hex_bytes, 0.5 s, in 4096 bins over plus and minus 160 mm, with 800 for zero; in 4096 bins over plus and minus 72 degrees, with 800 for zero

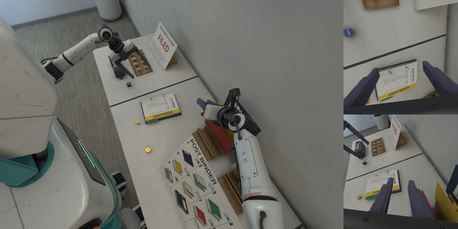R 130 597 417, -26 61 75, 94 33 5, 35. L -186 701 710, 46 89 -1, 83 -43 35, 102. Base. Camera 887, -1 86 51, 100 1 0

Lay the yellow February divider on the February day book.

6D5BF650F7D26AD628BA9800800800800800800333800800800
